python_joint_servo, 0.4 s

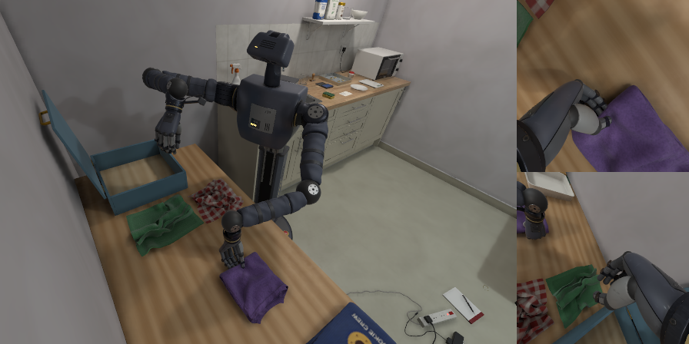R joints 107 63 -87 127 79 -76 52, 470 -199 1153, 0 0 -100, 97 26 0, 21, tips 15 29 125, 21 64 126, 4 64 125, -13 65 122, -28 67 110. L joints 56 19 -67 65 54 -87 -75, 589 173 820, 28 58 -77, 33 69 64, 7, tips 15 -35 125, 21 -59 125, 4 -55 125, -12 -54 122, -28 -56 109. Torso joints 740. Base. Camera 1058 396 1690, -73 -30 -62, -44 89 9
right.servo_j([1.865, 1.101, -1.516, 2.215, 1.375, -1.327, 0.901])
right.gripper.move(0.021)
right.move_thumb(0.015, 0.029, 0.125)
right.move_index(0.021, 0.064, 0.126)
right.move_middle(0.004, 0.064, 0.125)
right.move_ring(-0.013, 0.065, 0.122)
right.move_little(-0.028, 0.067, 0.110)
left.servo_j([0.979, 0.331, -1.163, 1.139, 0.939, -1.513, -1.304])
left.gripper.move(0.007)
left.move_thumb(0.015, -0.035, 0.125)
left.move_index(0.021, -0.059, 0.125)
left.move_middle(0.004, -0.055, 0.125)
left.move_ring(-0.012, -0.054, 0.122)
left.move_little(-0.028, -0.056, 0.109)
torso.move(0.740)
base.move(0.000, 0.000, 0.000)

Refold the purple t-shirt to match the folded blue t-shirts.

right.move_thumb(0.015, 0.028, 0.124)
right.move_index(0.021, 0.065, 0.126)
right.move_little(-0.028, 0.067, 0.109)
left.servo_j([0.979, 0.332, -1.162, 1.136, 0.939, -1.509, -1.309])
left.gripper.move(0.000)
left.move_thumb(0.015, -0.044, 0.124)
left.move_index(0.021, -0.051, 0.126)
left.move_middle(0.004, -0.047, 0.125)
left.move_ring(-0.012, -0.047, 0.122)
left.move_little(-0.027, -0.049, 0.109)
